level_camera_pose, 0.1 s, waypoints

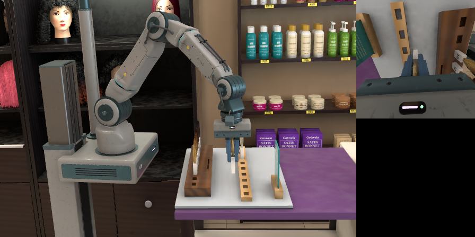R 147 527 1385, 1 100 -1, -100 1 9, 11. Base. Camera 632, -1 27 96, 100 5 0
R537632596501600499400501509011 B500500500

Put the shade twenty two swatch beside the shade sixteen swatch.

R514631594500600499400500509000 B501500500
